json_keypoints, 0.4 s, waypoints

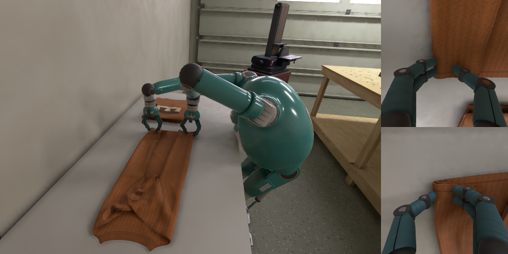R 620 45 26, -5 0 -100, -100 1 5, 31, tips 0 -24 145, 12 23 146, -12 23 146. L 399 41 25, 3 0 -100, 100 0 3, 30, tips 0 24 145, 12 -23 146, -12 -23 147. Base. Camera 278 1036 622, 11 -87 -49, -99 -14 4
{"right": {"points": [625.8, 45.3, 145.9, 644.9, 44.9, 24.8, 594.4, 45.4, 27.4], "thumb": [0.0, -24.4, 145.3], "index": [11.5, 23.4, 146.5], "middle": [-11.5, 23.0, 146.5]}, "left": {"points": [395.9, 40.7, 144.5, 424.0, 41.4, 25.2, 374.0, 41.1, 23.9], "thumb": [0.0, 24.3, 145.3], "index": [11.5, -23.0, 146.4], "middle": [-11.5, -22.6, 146.6]}, "base": [0.0, 0.0, 0.000]}

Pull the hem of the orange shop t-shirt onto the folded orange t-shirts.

{"right": {"points": [625.8, 45.2, 141.4, 644.8, 44.8, 20.3, 594.7, 45.2, 22.9], "thumb": [0.0, -24.1, 145.1], "index": [11.5, 22.9, 146.1], "middle": [-11.5, 22.8, 146.2]}, "left": {"points": [396.0, 40.7, 140.4, 424.0, 41.3, 21.0, 374.2, 41.1, 19.8], "thumb": [0.0, 25.0, 146.1], "index": [11.5, -22.8, 146.4], "middle": [-11.5, -22.5, 146.6]}}
